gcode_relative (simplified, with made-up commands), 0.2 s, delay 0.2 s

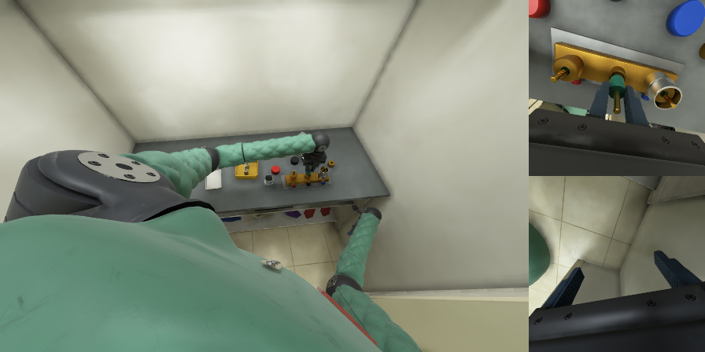R 732 -232 577, 0 0 -100, 95 -30 0, 110. L 726 155 907, 0 0 -100, 67 -74 0, 23. Base. Head 34 55. Camera 124 43 1677, 46 31 -83, 56 -83 0

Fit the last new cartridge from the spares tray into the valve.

T1 G91 G1 X0.2 Y-0.3 Z-0.3
T2 G91 G1 X1.1 Y-0.8 Z-7.0 A0.0 B0.0 C0.0 S0.0
